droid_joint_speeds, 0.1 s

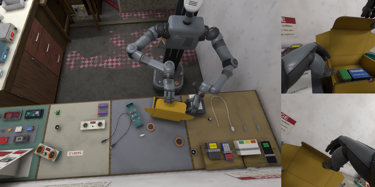R joints 68 60 -58 111 9 -64 85, 701 -103 259, 71 7 -70, 70 -5 71, 36, tips 16 20 123, 26 72 125, 6 73 125, -15 73 121. L joints 50 49 -38 88 -124 33 -123, 700 34 104, 31 -67 -68, -94 -10 -32, 37, tips 17 -20 123, 26 -73 125, 6 -73 124, -15 -73 121. Torso joints 525. Base. Camera 1002 -239 1097, -36 -7 -93, -11 99 -3

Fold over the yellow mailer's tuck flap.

[-0.07, 0.36, 0.27, 0.25, 0.58, 0.03, -0.10, 0.62, 0.000, 0.000, 0.000, 0.000, 0.000, 0.000, 0.000, 0.000, 0.000, 0.000, 0.000, 0.000, 0.27, 0.08, 0.09, 0.02, 0.16, 0.43, -0.12, 0.48, -0.002, -0.011, 0.002, 0.000, 0.000, 0.000, 0.000, 0.000, 0.000, 0.000, 0.000, 0.000, -0.005, 0.000, 0.000, 0.00]
